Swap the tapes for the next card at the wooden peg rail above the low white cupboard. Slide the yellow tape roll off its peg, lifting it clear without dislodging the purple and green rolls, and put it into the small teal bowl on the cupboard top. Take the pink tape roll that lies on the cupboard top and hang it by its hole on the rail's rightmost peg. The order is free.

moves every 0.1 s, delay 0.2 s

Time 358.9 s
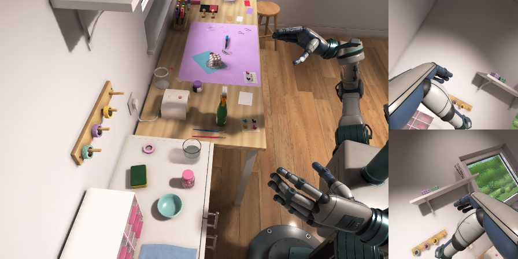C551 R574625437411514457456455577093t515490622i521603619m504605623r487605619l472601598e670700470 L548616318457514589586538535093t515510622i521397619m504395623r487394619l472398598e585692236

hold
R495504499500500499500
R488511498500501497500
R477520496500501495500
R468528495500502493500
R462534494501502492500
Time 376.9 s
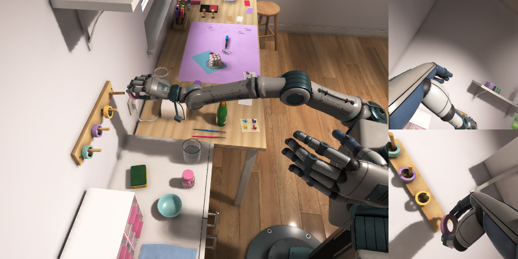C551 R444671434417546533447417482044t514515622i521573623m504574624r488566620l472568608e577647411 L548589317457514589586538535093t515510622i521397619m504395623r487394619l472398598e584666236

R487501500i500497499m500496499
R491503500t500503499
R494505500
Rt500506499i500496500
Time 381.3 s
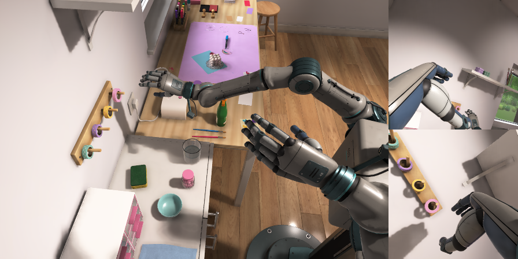C551 R459675446419545538447417485066t515507622i521588623m504588623r488589620l472589604e584634414 L537606339473523594587547514093t515510622i521397619m504395623r487394619l472398598e584668236

R530497541500507499500 L477529538494510503500
R528496540499507500500 L477530538494510503500
R523497533500506500500 L476530538494509504500
R516498523500505500500 L476529539494509504500
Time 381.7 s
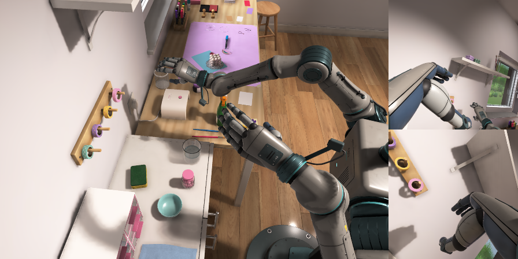C551 R473673464424545546445417491066t515507622i521588623m504588623r488589620l472589604e590627418 L528619356485531594585552496093t515510622i521397619m504395623r487394619l472398598e577664239

R509499513 L477529539494510503500
L477529538494509503500
L476529537494509504500e472491526
L477529538493510504500e472490530
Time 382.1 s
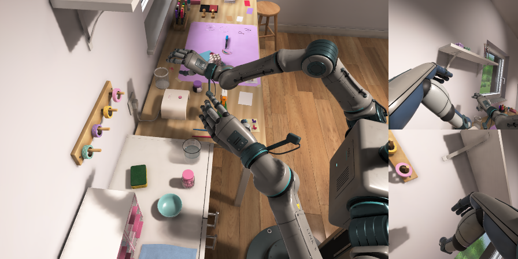C551 R481672475427545551445417495066t515507622i521588623m504588623r488589620l472589604e593625420 L519632373497539592580556479093t515510622i521397619m504395623r487394619l472398598e567658247

L477529538494509503500e473492532
L477528538494508504500e470504535
L475528536494507504500
L472528534494506504500
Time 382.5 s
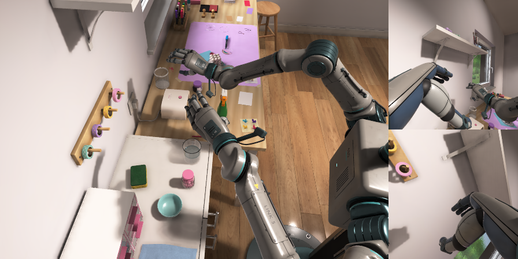C551 R481672475427545551445417495066t515507622i521588623m504588623r488589620l472589604e593625420 L510645390508548588573557462093t515510622i521397619m504395623r487394619l472398598e555654260

L468528532494503504500
L464526528494499504500
L459523522495494505500
L455519515497489505500
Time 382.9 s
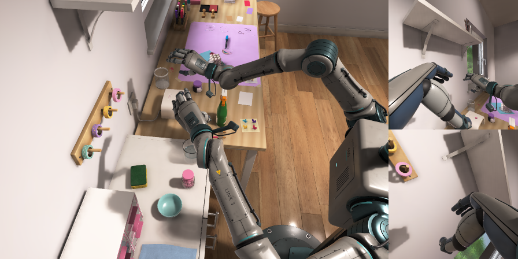C551 R480672475427545551445417495066t515507622i521588623m504588623r488589620l472589604e593625420 L499658405513556582566557451093t515510622i521397619m504395623r487394619l472398598e543662276

L461513507498488504500e497485520
L472507501499490504500e501480512
L481503498500491503500e503477508
L483501498500492502500
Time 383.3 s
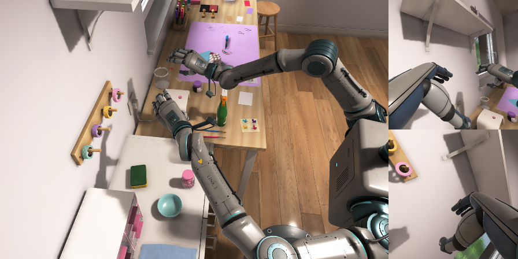C551 R480672475427545551445417495066t515507622i521588623m504588623r488589620l472589604e593625420 L481667413501561580568558455093t515510622i521397619m504395623r487394619l472398598e539661289

L484501499499493502500
L480503499499491502500
L468507497500487502500
L459508496500483503500
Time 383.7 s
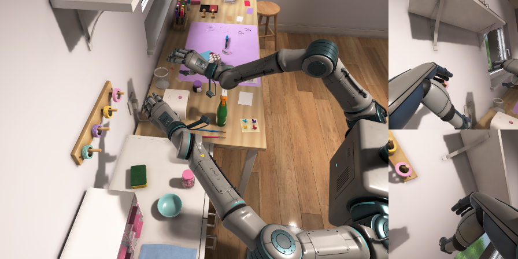C551 R481672475427545551445417495066t515507622i521588623m504588623r488589620l472589604e593625420 L474668413490561579571560462093t515510622i521397619m504395623r487394619l472398598e540657292

L456509497500481504500
L458508498500481504500
L460508498500482504500
L464507498500484503500e501510532
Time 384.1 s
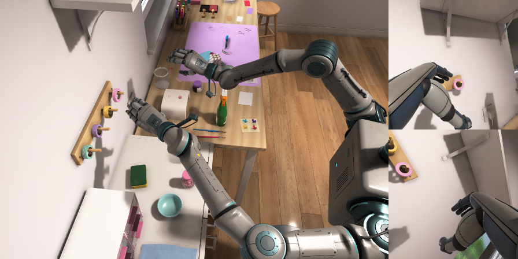C551 R480672475427545551445417495066t515507622i521588623m504588623r488589620l472589604e593625420 L457672412470560574575563479093t515510622i521397619m504395623r487394619l472398598e537671299

L474506499499488502500e502504526
L484503499499492502500e502501517
L493501499
L498500500500498501500
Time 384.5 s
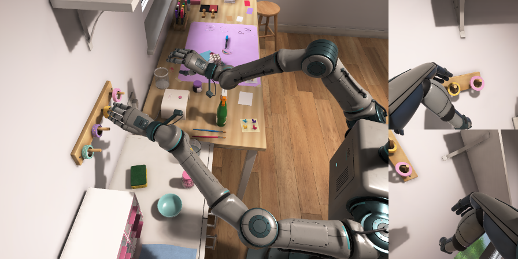C551 R480672475427545551445417495066t515507622i521588623m504588623r488589620l472589604e593625420 L442675411452559565575566495093t515510622i521397619m504395623r487394619l472398598e537675312

hold
hold
L494501506501500499500
L487502511503500498500
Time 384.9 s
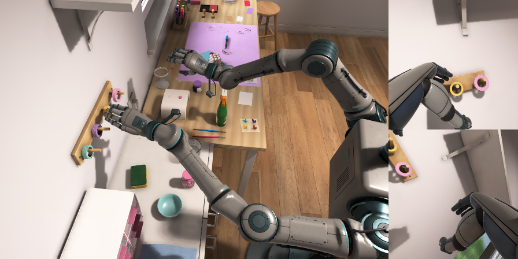C551 R481672475427545551445417495066t515507622i521588623m504588623r488589620l472589604e593625420 L440675411449559563574567498093t515510622i521397619m504395623r487394619l472398598e538676314

L485504515503501498500
L485506515502501498500
L490505510502500499500
L495504505
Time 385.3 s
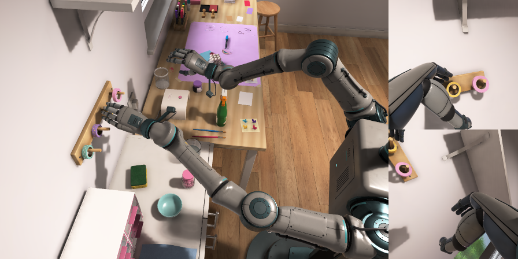C551 R481672475427545551445417495066t515507622i521588623m504588623r488589620l472589604e593625420 L435676415451558565576565500093t515510622i521397619m504395623r487394619l472398598e540674324

L499504501
L502502500
L504503500
L508500499
